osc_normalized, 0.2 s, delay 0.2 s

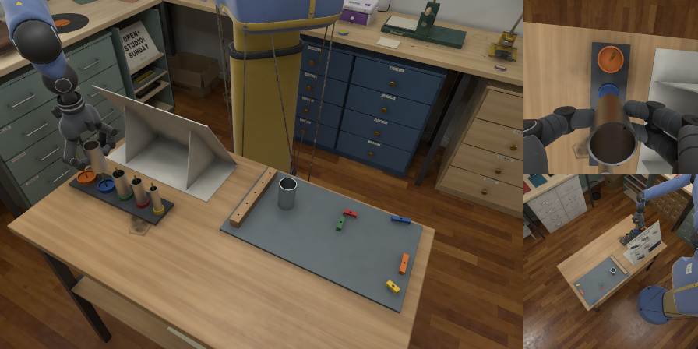R 421 -697 137, -3 3 -100, -73 69 4, 34, tips 0 -30 158, 15 25 160, -15 28 160. Base. Camera 1317 -474 853, -68 22 -70, 28 96 3

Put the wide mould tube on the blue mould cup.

[0.005, 0.000, -0.118, 0.000, 0.000, 0.000, 0.74, 0.000, 0.000, 0.000, 0.000, 0.000, 0.000, 0.000, 0.000, 0.000, 0.000, 0.000, 0.000]
